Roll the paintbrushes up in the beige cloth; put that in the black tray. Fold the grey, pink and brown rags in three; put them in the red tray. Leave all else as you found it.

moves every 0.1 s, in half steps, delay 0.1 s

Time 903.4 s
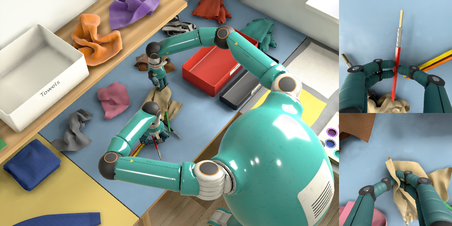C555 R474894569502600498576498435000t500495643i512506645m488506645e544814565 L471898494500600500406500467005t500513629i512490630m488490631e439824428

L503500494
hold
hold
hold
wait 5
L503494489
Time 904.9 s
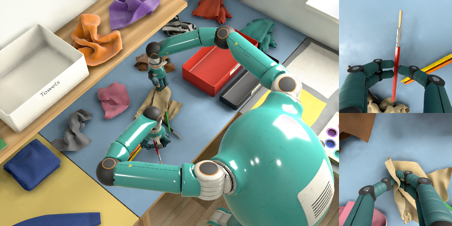C555 R474894569502600498576498435000t500495643i512506645m488506645e544814565 L471895487500600500403500475005t500513629i512490630m488490631e438821421

L486500478500534500500e499488473
L484500479500534500500
L484498479498532501500
L486500478498532501500
L486498478501534502500
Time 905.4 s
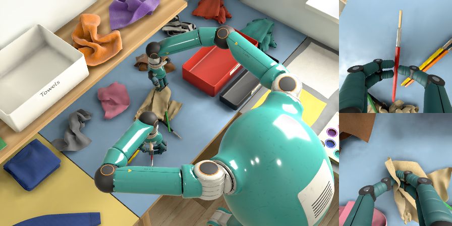C555 R474894569502600498576497435000t500495643i512506645m488506645e544814565 L467895480500600500400501509005t500513629i512490630m488490631e438819414

L486500478501534502500
L483502477500532500500
L483504477500532500500
L480508477500532500500
L480512477498534501500
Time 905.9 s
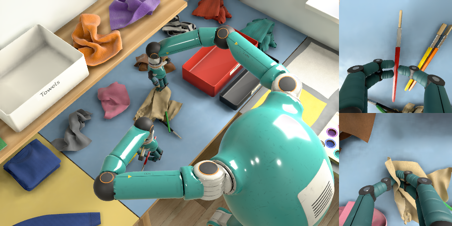C555 R474894569502600498576498435000t500495643i512506645m488506645e544814565 L463895475500600501407500536005t500513629i512490630m488490631e439818406

L478514476498534501500
L478514476500532500500
L482512480500526500500
L488510486500518500500
L494504494
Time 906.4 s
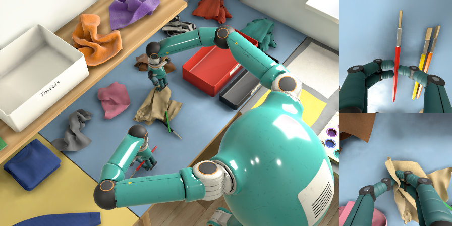C555 R474894569502600498576498435000t500495643i512506645m488506645e544814565 L458899469500600500420500561005t500513629i512490630m488490631e440818400

L498500496500502500500m500503498
hold
L500500500
hold
hold
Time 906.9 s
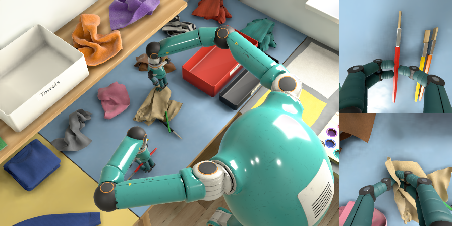C555 R474894569502600498576498435000t500495643i512506645m488506645e544814565 L458899468501600500422500562005t500513629i512490630m488490630e440818399

L500502500
L500504500
L500506500e499494503
L501508502501502502500
L501508502
L500508500
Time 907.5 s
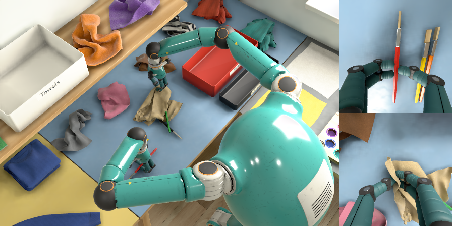C555 R474894569502600498576498435000t500495643i512506645m488506645e544814565 L458901469500600501422500563005t500513629i512490630m488490630e440818400

L500508500
L500508500
L500508500
L500506500
L500500500
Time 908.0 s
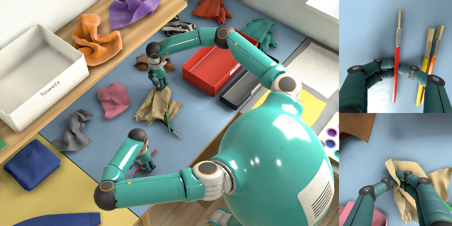C555 R474894569502600498576498435000t500495643i512506645m488506645e544814565 L458902468500600501422499563005t500513629i512490630m488490630e439819400

hold
hold
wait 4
Lt500498499i500501500m500501500
Lt500499500
Lt500501500i500499500m500499500
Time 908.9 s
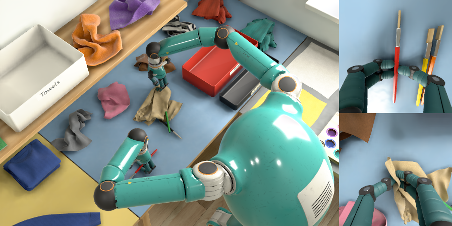C555 R474894569502600498576498435000t500495643i512506645m488506645e544814565 L458902468500600501422500563005t500513630i512490630m488490630e439819400

Lt500503500i500497500m500497500
Lt500504500i500496500m500496500
Lt500505500i500494500m500494500
Lt500504500
Lt500503500
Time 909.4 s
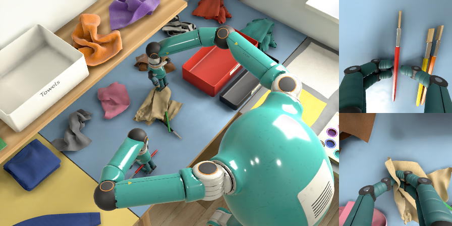C555 R474894569502600498576498435000t500495643i512506645m488506645e544814565 L458902468500600501422500563016t500518629i512485630m488485630e439819400

hold
Lt500499500
Li500499501
Lm500499501
hold
hold
Li500499501
hold
Li500498501m500499501
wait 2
L500486500
L504470503498498501500t500501500m500498500
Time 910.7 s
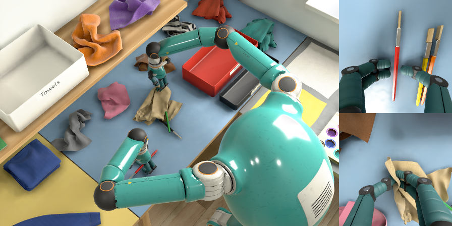C555 R474894569502600498576498435000t500495643i512506645m488506645e544814565 L458902468500600500422500563018t500518629i512483631m488483631e440818400

L509458513498492501500m500499500
L515456528500486500500i500500499
L524462544499478498500
L531470556499470498500t500501500i500499499m500499499
L533476560500468500500i500499500
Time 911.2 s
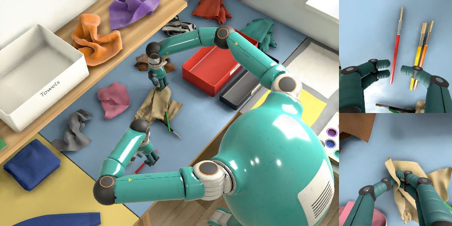C555 R474894569502600498576498435000t500495643i512506645m488506645e544814565 L462892476500600499415500552019t500519629i512482630m488482631e439816409

L535476560500468500500t500502500i500498500m500498500e499494569
L535474560500468500500i500499500m500499500
L534476559500470500500i500499500m500499500
L534480561502470499500
L534486561502470499500
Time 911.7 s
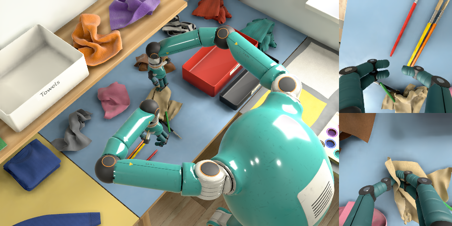C555 R474894569502600498576498435000t500495643i512506645m488506645e544814565 L471885492500600499403500525023t500521629i512480630m488480630e440815428

L535492563500472500500
L535496565500476500500
L537500564500476500500
L535500560503476501500e526496564
L527500549503480501500
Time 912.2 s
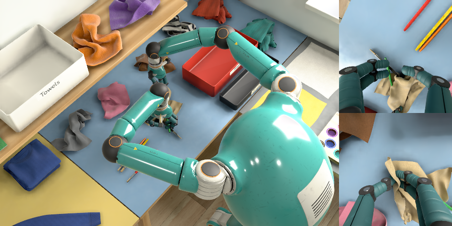C555 R474894569502600498576497435000t500495643i512506645m488506645e544814565 L480884509500600499400500500023t500521629i512480630m488480630e445816447

L520500537502486499500
L511502519
L504500507500498500500
hold
L499500498
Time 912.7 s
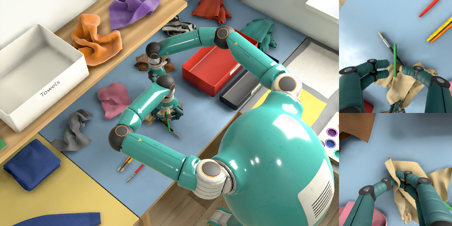C555 R474894569502600498576498435000t500495643i512506645m488506645e544814565 L484884516500600499400500491023t500521629i512480630m488480630e448816452

hold
hold
hold
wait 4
L500504500e497508499
L500510500500498500500e498512501
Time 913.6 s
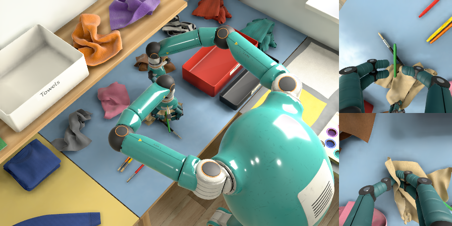C555 R474894569502600498576498435000t500495643i512506645m488506645e544814565 L484884516500600500400500491023t500521629i512480630m488480630e447817452

L499516498500496500500e497514499
L498518501
L499526498500496500500
L499524498502496499500
L499524498
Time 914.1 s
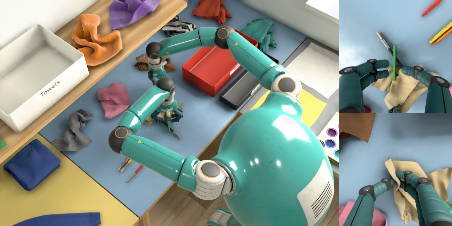C555 R474894569502600498576498435000t500495643i512506645m488506645e544815565 L484889516500600500401500488023t500521629i512480630m488480630e447821451

L500524500500498500500
L500524500
L500522500500498500500
L500522500
L500522500
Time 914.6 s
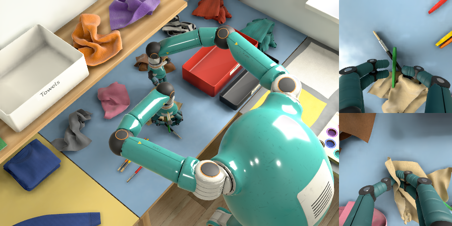C555 R474894569502600498576498435000t500495643i512506645m488506645e544815565 L484895515500600500401500486023t500521629i512480630m488480630e447824452

L500520500
L500514500
hold
L500502500
hold
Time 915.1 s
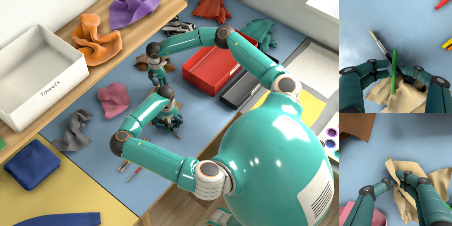C555 R474894569502600498576498435000t500495643i512506645m488506645e544815565 L484899515500600500401500486023t500521629i512480630m488480630e447826452

hold
hold
hold
hold
hold
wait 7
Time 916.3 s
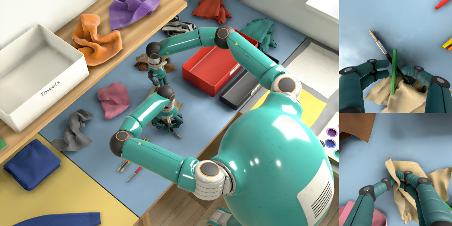C555 R474894569502600498576498435000t500495643i512506645m488506645e544815565 L484899515500600500401500486023t500521629i512480630m488480630e447826452

hold
Lt500497500i500502500m500502500
Lt500495500i500505500m500505500
Lt500495500
Li500505500m500505500
Lt500497500i500505500m500505500
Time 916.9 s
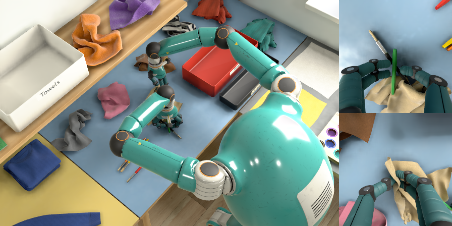C555 R474894569502600498576498435000t500495643i512506645m488506645e544815565 L484899515500600500401500486014t500516629i512484630m488484630e447826452

Li500505500m500505500
Lt500497500i500505500m500505500
Lt500497500i500505500m500505500
Lt500501500i500505500m500499500
Lt500500499i500500499m500501499
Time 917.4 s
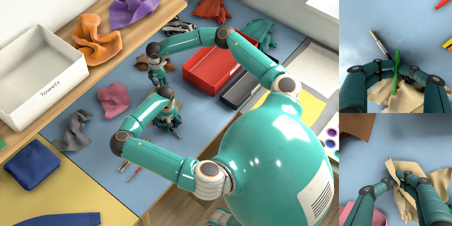C555 R474894569502600498576498435000t500495643i512506645m488506645e544815565 L484899515500600500401500486006t500514630i512491631m488490631e447826452

Lt500497497i500501498m500502498
hold
Lm500503499
Lt500497499
hold
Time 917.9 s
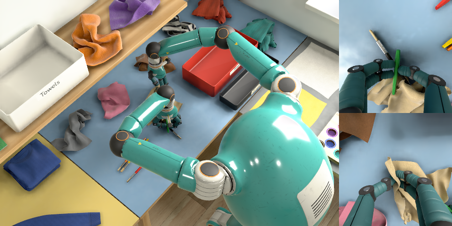C555 R474894569502600498576498435000t500495643i512506645m488506645e544815565 L484899515500600500401500486006t500513629i512491630m488490630e447826452

hold
Li500502499
hold
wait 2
L502498495
L503498489
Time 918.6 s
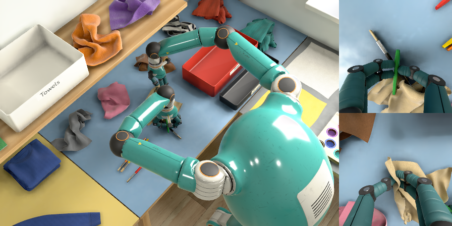C555 R474894569502600498576498435000t500495643i512506645m488506645e544815565 L484899515500600500401500486005t500513629i512491630m488490630e447826451

L502496483
L504496477
L504496475
L503496476
L503496476
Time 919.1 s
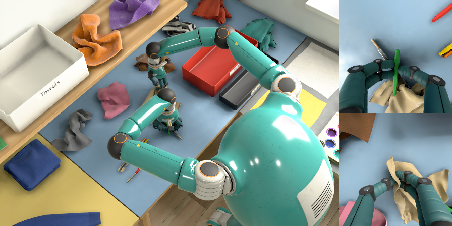C555 R474894569502600498576498435000t500495643i512506645m488506645e544815565 L485898510500600500401500486005t500513629i512491630m488490630e445825447

L503498473
L504498475
L503498476
L503498476
L504498475
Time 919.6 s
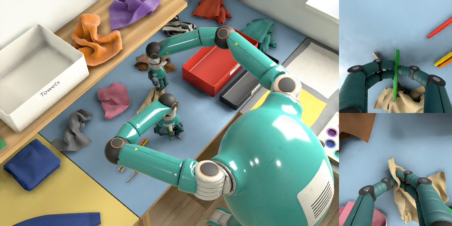C555 R474894569502600498576498435000t500495643i512506645m488506645e544815565 L486897503500600500401500486005t500513629i512491630m488491630e443824443

L504498475
L504498475e494490485
L502500474
L503498476
L503498476
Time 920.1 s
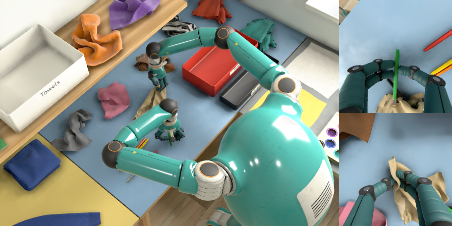C555 R474894569502600498576498435000t500495643i512506645m488506645e544815566 L486897496500600500401500486005t500513629i512491630m488491630e441823438

L504498475
L504498475
L503498476
L503498480
L501498486
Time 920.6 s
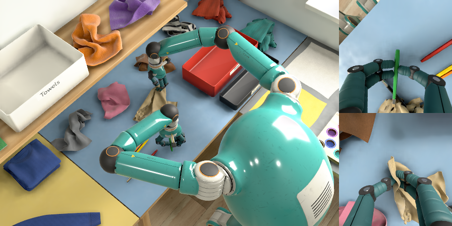C555 R474894569502600498576498435000t500495643i512506645m488506645e544815566 L487896489500600500401500486005t500513629i512491630m488491630e440822433

L501500493
hold
hold
hold
hold
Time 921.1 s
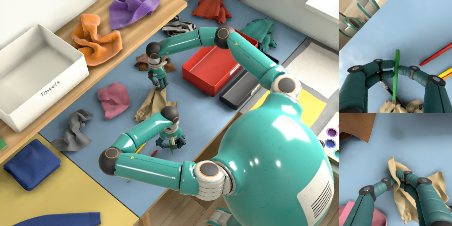C555 R474894569502600498576498435000t500495643i512506645m488506645e544815566 L488896488500600500401500486005t500513629i512491630m488491630e440822433

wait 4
L493496488501506502500
L487492475501512502500
L478486460500520500500
L470486450500526500500
L464488447500530500500e495476425
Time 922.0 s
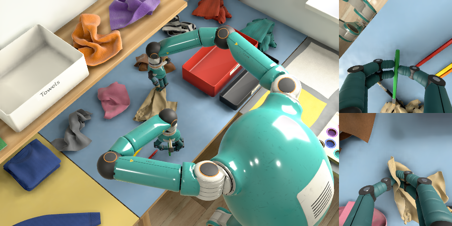C555 R474894569502600498576498435000t500495643i512506645m488506645e544815566 L484894482500600500400500498005t500513629i512491630m488491630e438819422

L462492448498532501500
L459498450498534501500
L455504452498536501500
L454502452500536500500
L454502452500536500500
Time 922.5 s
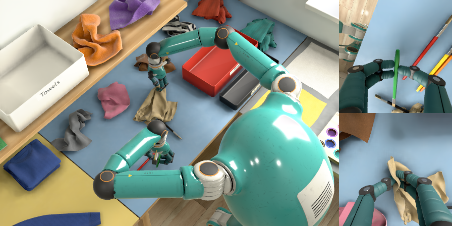C555 R474894569502600498576497435000t500495643i512506645m488506645e544815565 L473893468500600500404500529005t500513629i512491630m488491630e439815402

L455506452498534501500
L456510453499534503500
L457516455499530503500
L461522458498526501500
L467524465500520500500
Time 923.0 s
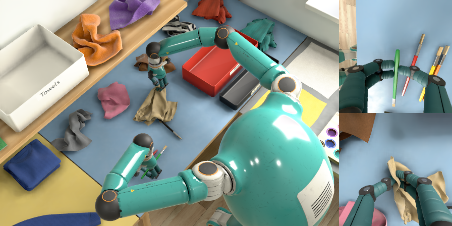C555 R474894569502600498576498435000t500495643i512506645m488506645e544815565 L461896455499600500417499556005t500513629i512491630m488491630e444813386

L478520476500512500500
L489510488500506500500
hold
L500500500
hold
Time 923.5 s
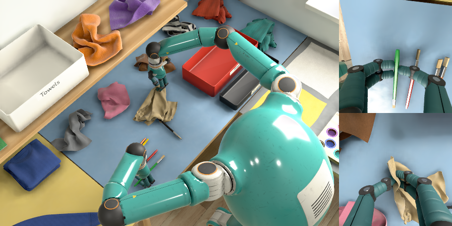C555 R474894569502600498576498435000t500495643i512506645m488506645e544815565 L457899451500600500422500563005t500513629i512491630m488491630e445813382

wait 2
L500502500
L500504500
L500506500t500498500i500502500m500503498
L500508500
L500508500
L500508500
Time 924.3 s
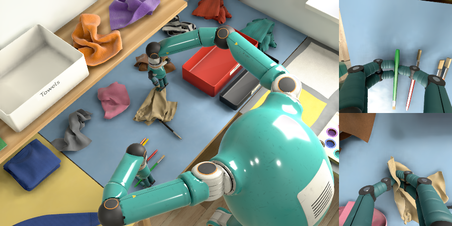C555 R474894569502600498576498435000t500495643i512506645m488506645e544815565 L457900451500600500422500563005t500514630i512491631m488491630e445814383

L500510500
L500510500t500496498i500503499
L500508500
L500500500
hold
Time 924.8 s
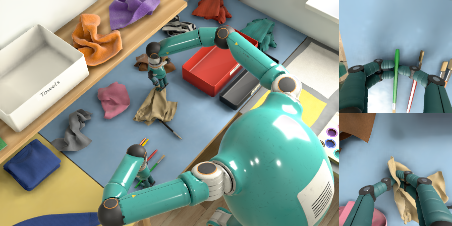C555 R474894569502600498576498435000t500495643i512506645m488506645e544815565 L457902451500600500422500563005t500513629i512491630m488491630e445814383

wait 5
Lt500498499m500502500
Lt500499500i500501500m500501500
Lt500501500i500499500m500499500
Lt500502500i500498500m500498500
Lt500503500i500496500m500496500
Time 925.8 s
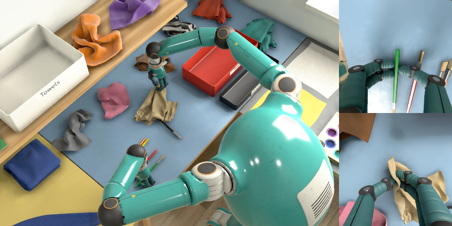C555 R474894569502600498576498435000t500495643i512506645m488506645e544815565 L457902451500600500422500563007t500514630i512490631m488490630e445814383

Lt500504500i500495500m500495500
Lt500505500i500493500m500495500
Li500493500m500496500
Li500496500
Li500499500
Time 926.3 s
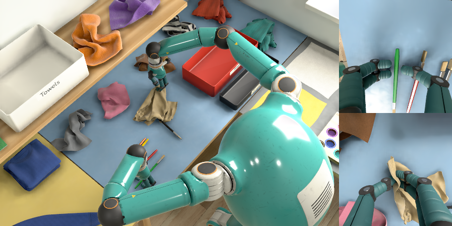C555 R474894569502600498576498435000t500495643i512506645m488506645e544815565 L457902451500600500422500563019t500520630i512483630m488484630e445814383

Lt500499500m500499501
hold
hold
Lt500499500i500501500
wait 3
L500486500
L502470504500498500500
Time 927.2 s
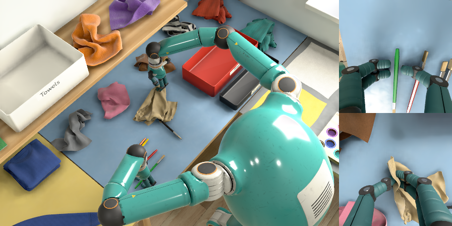C555 R474894569502600498576498435000t500495643i512506645m488506645e544815565 L457901451500600500422500563018t500518630i512483630m488483631e445814383

L507462512500492500500
L512462526499484498500
L517472539499476498500
L521482548500470500500
L523488551500466500500
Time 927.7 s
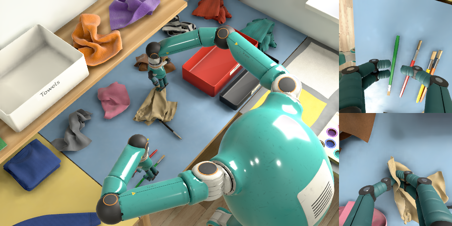C555 R474894569502600498576498435000t500495643i512506645m488506645e544815565 L461893459500600500412500548018t500518630i512483630m488483631e443813389

L523486551500466500500
L524488553500466500500
L524488553500466500500e487502560
L523488551500466500500e492498564
L525488550500466500500
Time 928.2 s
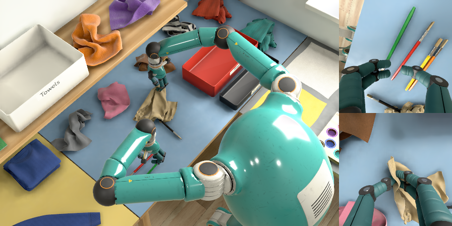C555 R473894569502600498576498435000t500495643i512506645m488506645e544815565 L467889473500600499402500518018t500518630i512483630m488483631e439815406

L526488552502464499500
L524486553502466499500
L523490551500466500500
L523494551500466500500
L525498550502466499500
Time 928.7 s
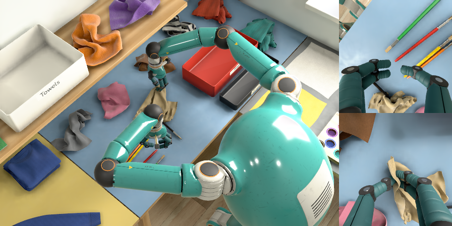C555 R474894569502600498576498435000t500495643i512506645m488506645e544815565 L474887487500600499401500486018t500518630i512483630m488483631e439817422

L526502547502466499500
L526504547500466500500
L524506548500466500500
L524508548500466500500
L526508547502466499500e517504552
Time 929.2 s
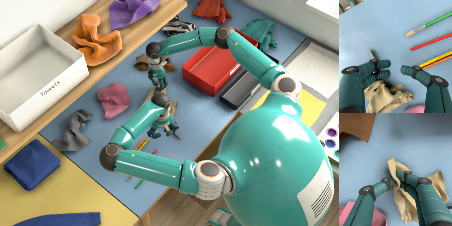C555 R474894569502600498576498435000t500495643i512506645m488506645e544815565 L481888500500600499411500455018t500518630i512483630m488483631e441819438

L526508547502466499500
L525508546500468500500
L520508537500474500500
L515502528503480501500
L508502514
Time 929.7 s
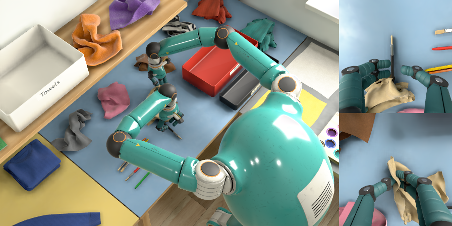C555 R474894569502600498576497435000t500495643i512506645m488506645e544815565 L487890511500600500426500433018t500518630i512483630m488483631e446821449

L502500504500496500500
L500500500
hold
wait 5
L498506501
L498514501
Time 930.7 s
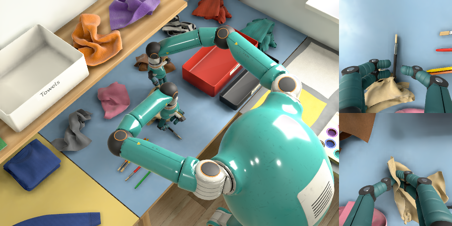C555 R474894569502600498576498435000t500495643i512506645m488506645e544815565 L487890511500600500427500432018t500518630i512483630m488483631e446821450

L496522502
L495526503
L495528503
L497528504
L499522503502498499500
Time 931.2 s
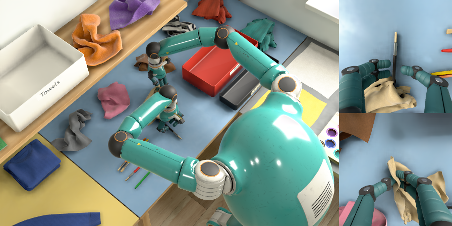C555 R474894569502600498576498435000t500495643i512506645m488506645e544815565 L486896512500600500427500432018t500518630i512483630m488483631e446825450

L498516501
L497510499
hold
hold
hold
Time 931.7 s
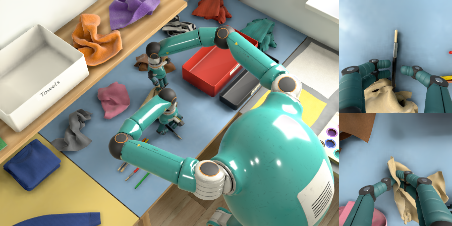C555 R474894569502600498576498435000t500495643i512506645m488506645e544815565 L485899512500600500428500431018t500518630i512483630m488483631e446827450

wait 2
L500502500
L500506500
L500508500
L501508502
L501506502
L500506500
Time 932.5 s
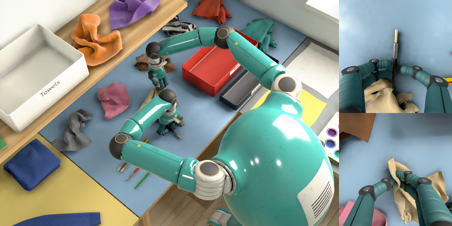C555 R474894569502600498576498435000t500495643i512506645m488506645e544815565 L486901512500600500428500431018t500518630i512483630m488483631e447828450

L500508500
L500508500
L500506500
L500506500
L500500500
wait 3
